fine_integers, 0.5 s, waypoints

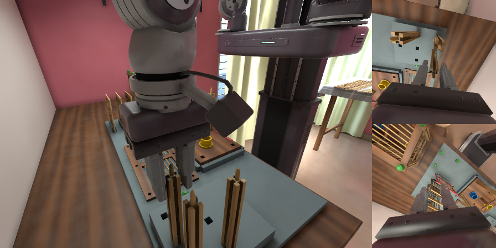R 370 -411 1047, 0 0 -100, -71 70 0, 34. L 578 260 956, 0 0 -100, 100 0 0, 31. Base. Camera 650 434 1137, -45 -79 -43, -86 51 -3
37032,-41079,104664,-12114,28958,7,3421,57794,26047,95619,22209,22213,-13,3150,0,0,0

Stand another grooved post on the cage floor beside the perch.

37039,-41088,104653,-12115,28959,18,3421,57824,26110,95627,22195,22196,58,50,-5,10,1
